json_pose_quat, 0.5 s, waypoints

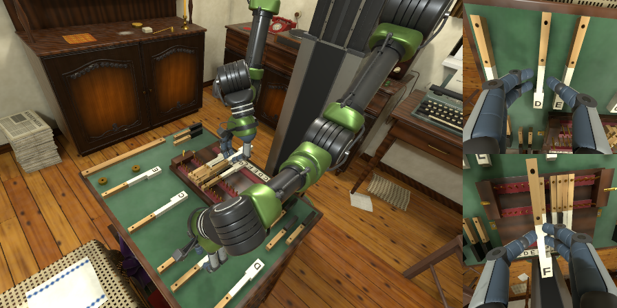R 443 25 907, 10 -9 -99, -2 -100 9, 6, tips 0 -11 144, 12 11 146, -12 11 146. L 678 176 830, 0 0 -100, -2 -100 0, 20, tips 0 19 146, 12 -18 147, -12 -18 147. Base. Camera 869 364 1397, -58 -47 -66, -70 71 11
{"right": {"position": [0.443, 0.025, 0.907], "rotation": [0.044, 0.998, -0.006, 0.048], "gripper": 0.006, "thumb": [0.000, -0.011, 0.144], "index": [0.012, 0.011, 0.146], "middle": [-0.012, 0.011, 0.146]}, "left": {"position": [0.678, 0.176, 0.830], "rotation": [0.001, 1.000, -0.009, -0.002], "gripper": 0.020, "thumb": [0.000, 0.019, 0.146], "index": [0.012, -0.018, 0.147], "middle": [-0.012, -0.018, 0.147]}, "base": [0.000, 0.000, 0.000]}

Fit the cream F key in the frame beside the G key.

{"right": {"position": [0.445, 0.035, 0.857], "rotation": [0.044, 0.998, -0.006, 0.049], "gripper": 0.000, "thumb": [0.000, 0.014, 0.130], "index": [0.012, -0.012, 0.134], "middle": [-0.012, -0.013, 0.133]}, "left": {"position": [0.678, 0.176, 0.829], "rotation": [0.000, 1.000, -0.009, 0.000]}}
